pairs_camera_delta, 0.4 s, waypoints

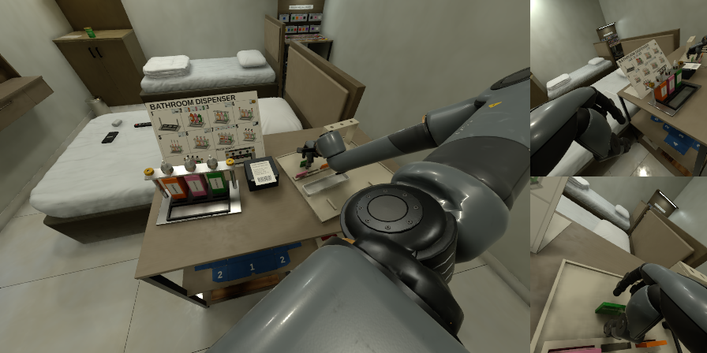R 182 -69 769, -5 61 79, 5 -79 61, 28, tips 17 16 124, 26 77 125, 6 44 71, -13 41 63. L -629 64 294, 34 58 74, -15 81 -57, 12, tips 17 -26 124, 25 -67 125, 6 -44 75, -13 -40 66. Base. Head -38 48. Camera 566, 0 -67 -74

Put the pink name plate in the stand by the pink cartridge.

R: grip=+11 thumb thumb_x=+0 thumb_y=-8 thumb_z=+0 index index_x=+1 index_y=+7 index_z=+0 middle middle_x=+0 middle_y=+0 middle_z=+3 ring ring_x=+0 ring_y=-1 ring_z=+4 | L: position x=+0 y=+0 z=+0 thumb thumb_x=+1 thumb_y=+0 thumb_z=+0 index index_x=+0 index_y=+1 index_z=+0 middle middle_x=+0 middle_y=+0 middle_z=+0 ring ring_x=+0 ring_y=+0 ring_z=+0 | base forward=+0 left=+0 turn_left=+0.0
